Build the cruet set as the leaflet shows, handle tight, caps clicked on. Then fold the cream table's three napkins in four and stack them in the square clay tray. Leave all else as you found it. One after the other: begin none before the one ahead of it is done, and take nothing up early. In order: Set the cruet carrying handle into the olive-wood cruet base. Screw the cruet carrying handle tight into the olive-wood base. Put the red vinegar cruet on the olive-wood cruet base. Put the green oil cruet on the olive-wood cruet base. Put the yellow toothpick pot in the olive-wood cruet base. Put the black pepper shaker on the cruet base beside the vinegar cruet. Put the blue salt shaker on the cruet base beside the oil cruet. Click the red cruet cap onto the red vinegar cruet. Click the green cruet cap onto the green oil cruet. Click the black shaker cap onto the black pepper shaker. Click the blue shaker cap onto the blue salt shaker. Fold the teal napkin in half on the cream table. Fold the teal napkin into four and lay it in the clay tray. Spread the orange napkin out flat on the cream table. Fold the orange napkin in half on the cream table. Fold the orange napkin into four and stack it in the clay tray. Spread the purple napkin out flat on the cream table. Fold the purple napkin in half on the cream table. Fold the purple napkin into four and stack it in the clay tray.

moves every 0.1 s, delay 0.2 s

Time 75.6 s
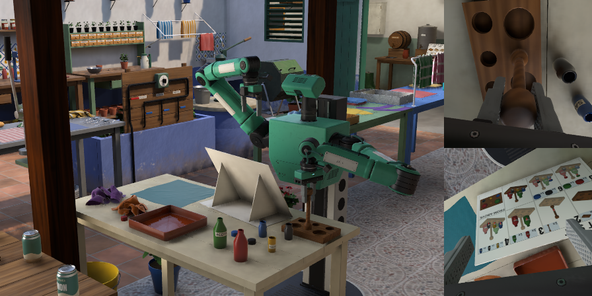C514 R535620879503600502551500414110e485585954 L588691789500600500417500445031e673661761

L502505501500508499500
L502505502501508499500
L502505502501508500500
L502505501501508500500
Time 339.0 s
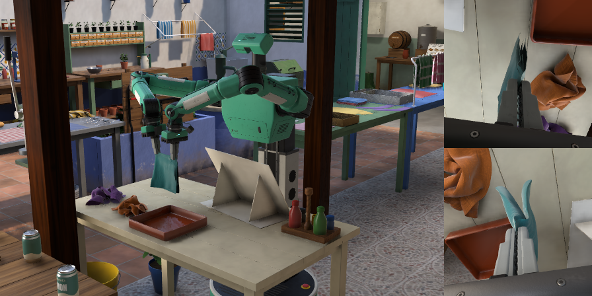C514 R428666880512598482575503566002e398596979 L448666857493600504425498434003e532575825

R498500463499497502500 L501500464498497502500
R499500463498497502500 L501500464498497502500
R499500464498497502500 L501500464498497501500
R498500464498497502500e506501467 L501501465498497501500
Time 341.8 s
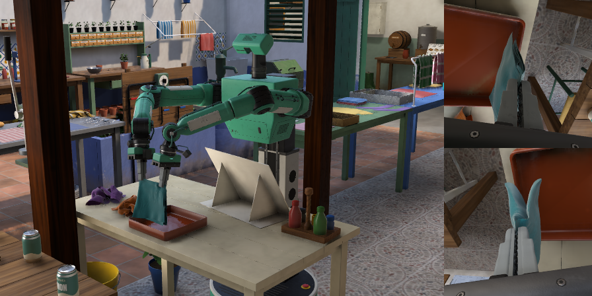C514 R421674806502596471565521573002e418605914 L444674786481598489435480427003e541593812

R500499501
hold
hold
hold
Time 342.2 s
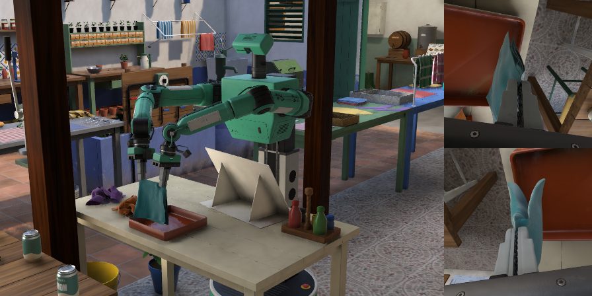C514 R421674806502596471565521573002e418605914 L444674786481598489435480427003e541593812

hold
hold
R498507498 L498507498
R495516495 L495516495500501501500
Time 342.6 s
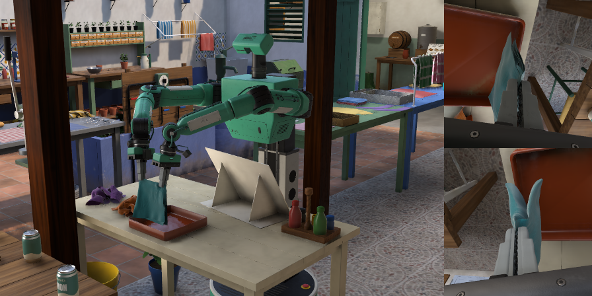C514 R421674806502596471565521573002e418605914 L443674786481598489435480427003e541593812

R495523494500500499500 L494522494
R496523496 L496522495
R499520499 L499520499
R501516502 L501516502e493511504
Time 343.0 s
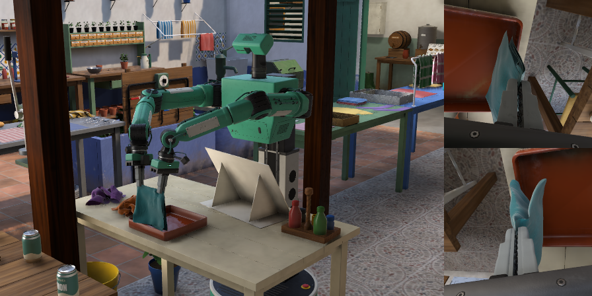C514 R419681804503596471565520573002e420610912 L441681784481598490434480428003e539598813

R504510505 L504511505e496504503
R507507507499500501500 L507506508499500501500e502502498
R508506509 L509506509e505501497
R509507510 L510507510499500501500e505503496
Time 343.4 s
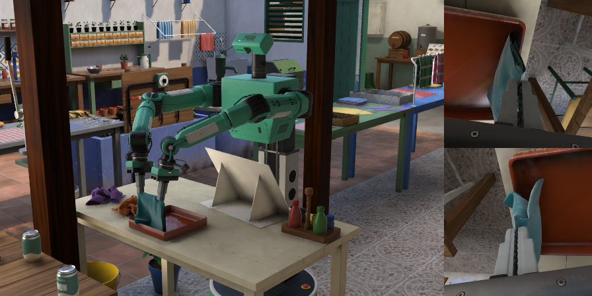C514 R419688804502596471565520573002e421614911 L442688784480598489434479428003e537602813

R510508511499500501500 L511508511e507505495
R511509513 L511509512e509508494
R512510513499500501500 L512510513499500501500e508507494
R512513514 L513513513
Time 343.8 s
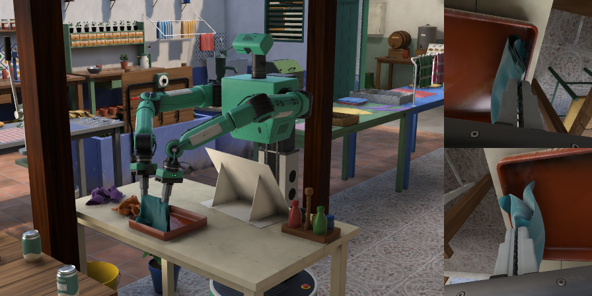C514 R423691808501595470565523572002e418614915 L445691788479597488435477428003e541601811

R513514514499500501500 L513514514499500501500
R513514514 L513514514e506507496
R508509510 L509508509e503508497
L504503504e501507499
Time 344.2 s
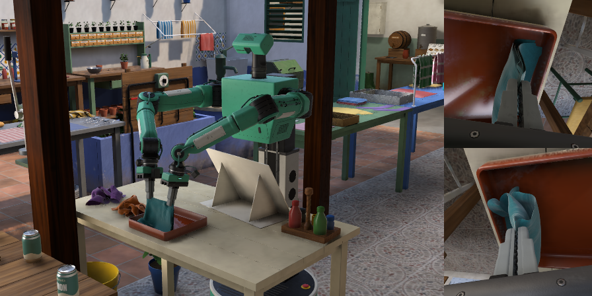C514 R428697814500595468565524572002e415614918 L450697794478597487435476428003e545602809

R501499501
hold
hold
hold
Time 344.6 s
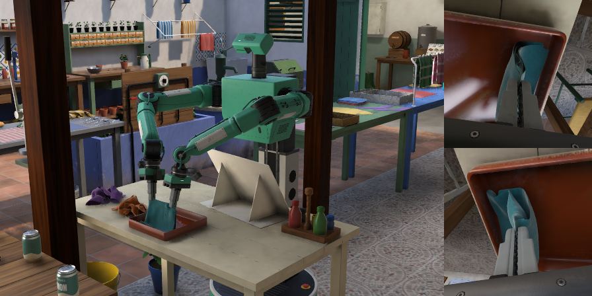C514 R429699815500595468565524572002e415614919 L452699795478597487435476428003e547603808

R506505507499500501500 L506505506498499501500e503507498
R512512513498500502500 L511512512e508513495
R514517516 L514517515498500502500
R514517515499500501500 L514517515
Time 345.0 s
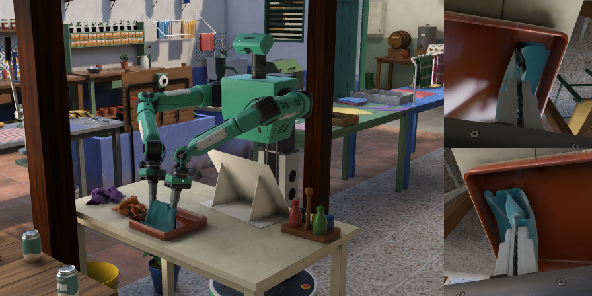C514 R430701817499595468565525572002e414614920 L453701796478596485436474428003e547603807

R513518515499500501500 L514518515499500501500
R513517515499500501500 L514518514e506512497
R513517514499499501500 L513517514499500501500e507518496
R513517514499499501500e500506501 L513517514499500501500e506517496
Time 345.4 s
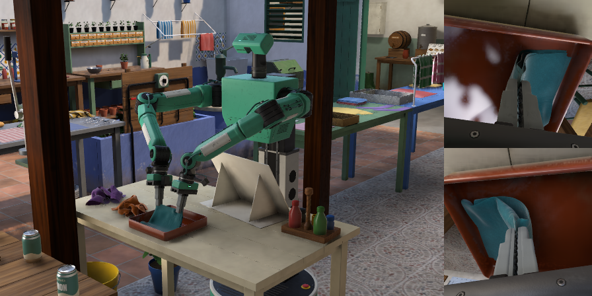C514 R436708823497594466564528571002e413616922 L458708802476596484436472428003e551606806

R512516513499500501500e501507499 L512516513499500501500e502513497
R511515512e500514502 L511514512499500501500
R511515512499500501500e498524507 L511515512499500501500
R509512511e497526511 L509512510499500501500
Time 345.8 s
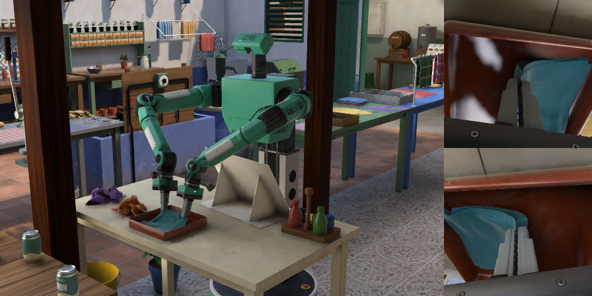C514 R441715828496593465564530571002e412618923 L463715808475595483436470429003e554611804

R508512510e499523509 L508511510e501512498
R507510508e500518505 L507509509e503514500
R505505505 L506506506499500500500e504511499
Le501506500
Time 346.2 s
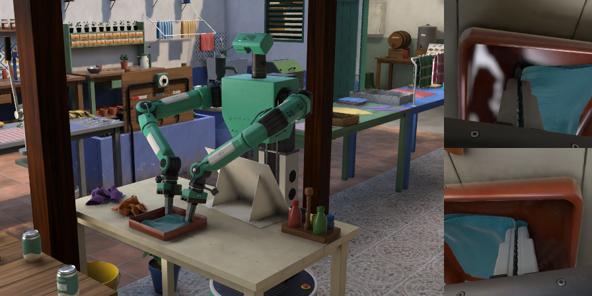C514 R444721832496593464563531571002e411627927 L466721812474595482437469429003e555614804

R500499501500500501500
hold
hold
hold
